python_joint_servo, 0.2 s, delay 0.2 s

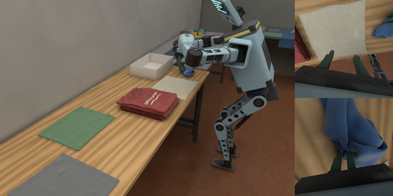R joints 103 5 -87 62 -89 94 -32, 517 -10 17, -29 1 -96, -96 1 29, 16. L joints 119 57 -77 120 98 -102 41, 428 256 202, 0 0 -100, -39 -92 0, 60. Torso joints 401. Base. Camera -134 1896 813, 41 -78 -47, -88 -47 0
right.servo_j([1.799, 0.092, -1.526, 1.090, -1.547, 1.633, -0.562])
right.gripper.move(0.016)
left.servo_j([2.070, 0.990, -1.347, 2.103, 1.703, -1.775, 0.723])
left.gripper.move(0.060)
torso.move(0.401)
base.move(0.000, 0.000, 0.000)

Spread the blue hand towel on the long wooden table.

right.servo_j([1.794, 0.087, -1.522, 1.077, -1.530, 1.650, -0.569])
right.gripper.move(0.013)
